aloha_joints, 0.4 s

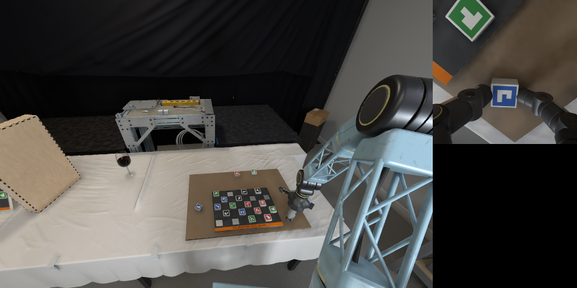R joints 26 30 8 129 -11 22 29, 529 -162 779, 0 0 -100, 78 -62 0, 28, tips 0 -27 176, 30 111 168, 0 24 178, -30 117 164. Torso joints 416. Base. Head 5 35. Camera 28 210 1584, 81 6 -58, 8 -100 0
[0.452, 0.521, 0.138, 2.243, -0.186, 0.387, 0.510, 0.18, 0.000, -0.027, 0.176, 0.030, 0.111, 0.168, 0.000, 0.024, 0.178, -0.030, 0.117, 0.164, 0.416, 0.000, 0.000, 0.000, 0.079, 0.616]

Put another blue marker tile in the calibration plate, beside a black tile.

[0.368, 0.449, 0.125, 2.224, -0.120, 0.474, 0.648, 0.09, 0.000, -0.010, 0.170, 0.030, 0.110, 0.169, 0.000, -0.002, 0.167, -0.030, 0.109, 0.170, 0.416, 0.000, 0.000, 0.000, 0.079, 0.616]
